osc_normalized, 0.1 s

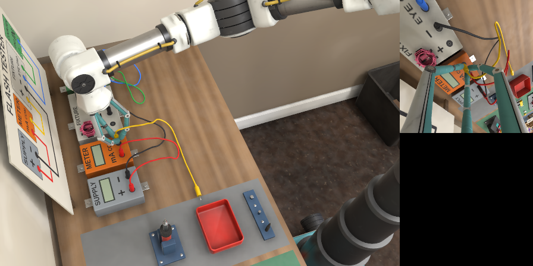R 575 -407 77, -19 14 -97, -50 84 22, 6, tips 0 -13 199, 6 5 198, -5 6 198. Base. Camera 577 194 981, -21 -51 -84, -95 31 5

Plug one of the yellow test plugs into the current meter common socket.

[0.000, 0.000, 0.015, 0.000, 0.000, 0.000, 0.94, 0.000, 0.000, 0.000, 0.000, 0.000, 0.000, 0.000, 0.000, 0.000, 0.000, 0.000, 0.000]
